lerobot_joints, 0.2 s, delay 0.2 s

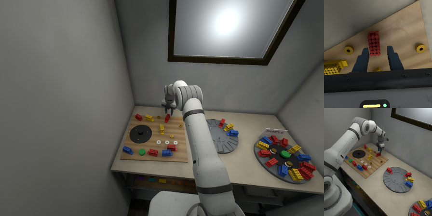R joints -15 62 62 0 56 34, 736 176 90, 0 0 -100, -32 -95 1, 37. Torso joints 589. Base. Camera 7 159 807, 73 7 -67, 10 -99 0
{"j1.pos": -14.7, "j2.pos": 62.4, "j3.pos": 62.0, "j4.pos": -0.2, "j5.pos": 55.9, "j6.pos": 33.6, "grip.pos": 33, "t1.pos": 589.4, "forward.pos": 0.0, "left.pos": 0.0, "turn_left.pos": 0.0}

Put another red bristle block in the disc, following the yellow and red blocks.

{"j1.pos": -15.4, "j2.pos": 63.4, "j3.pos": 61.0, "j4.pos": 0.1, "j5.pos": 55.7, "j6.pos": 34.3, "grip.pos": 33, "t1.pos": 589.4, "forward.pos": 0.0, "left.pos": 0.0, "turn_left.pos": 0.0}
